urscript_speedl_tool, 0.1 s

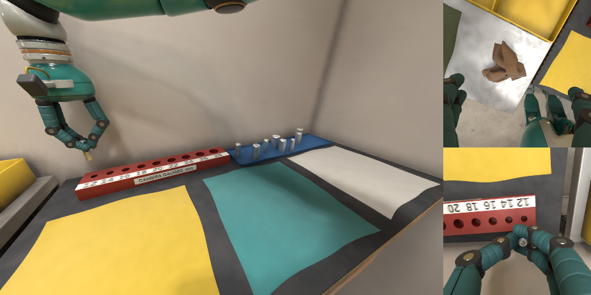R -287 124 291, 1 100 1, -91 1 -40, 0, tips 0 -5 144, 12 2 146, -12 1 145. L -384 -65 -33, 1 100 0, 70 0 72, 126, tips 0 75 145, 12 -74 147, -12 -74 147. Base. Head -46 25. Camera 1077, 0 42 91, 100 0 0

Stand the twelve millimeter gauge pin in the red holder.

speedl(in_tool([-0.005, 0.006, 0.028, 0.09, -0.05, 0.00]), a=5) # right
rq_move(255) # right
set_thumb([0.000, 0.000, 0.000]) # right
set_index([0.000, 0.000, 0.000]) # right
set_middle([0.000, 0.000, 0.000]) # right
speedl(in_tool([0.000, 0.000, 0.000, 0.00, 0.00, 0.00]), a=5) # left
rq_move(0) # left
set_thumb([0.000, 0.000, 0.000]) # left
set_index([0.000, 0.000, 0.000]) # left
set_middle([0.000, 0.000, 0.000]) # left
set_base([0.000, 0.000, 0.00])
set_head([0.00, 0.00])
